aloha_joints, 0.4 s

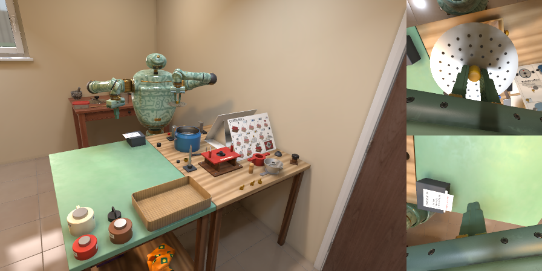R joints 108 53 -85 86 -131 128 -53, 538 -340 268, -1 0 -100, 65 -76 -1, 0. L joints 121 37 -84 128 153 -115 120, 345 121 303, 0 0 -100, 18 98 0, 21. Torso joints 281. Base. Camera 2074 -362 782, -85 36 -39, 36 93 6
[2.112, 0.654, -1.472, 2.225, 2.672, -2.013, 2.090, 0.19, 1.889, 0.920, -1.483, 1.499, -2.293, 2.241, -0.918, 0.00, 0.281, 0.000, 0.000, 0.000]

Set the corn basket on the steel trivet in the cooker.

[2.053, 0.637, -1.535, 1.920, 2.595, -2.091, 2.022, 0.00, 1.893, 0.920, -1.484, 1.498, -2.293, 2.245, -0.920, 0.00, 0.280, 0.000, 0.000, 0.000]
